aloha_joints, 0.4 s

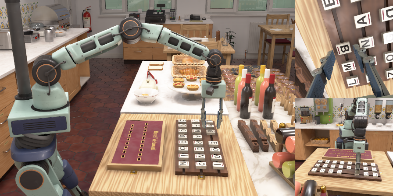R joints -2 63 -25 55 24 67 88, 684 -99 57, 0 -1 -100, -96 29 0, 47. Torso joints 403. Base. Camera 131 -1329 629, 21 92 -33, 97 -22 -1
[-0.043, 1.097, -0.433, 0.952, 0.411, 1.168, 1.535, 0.34, 0.403, 0.000, 0.000, 0.000]

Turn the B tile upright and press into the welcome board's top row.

[-0.043, 1.100, -0.431, 0.964, 0.412, 1.149, 1.529, 0.34, 0.403, 0.000, 0.000, 0.000]
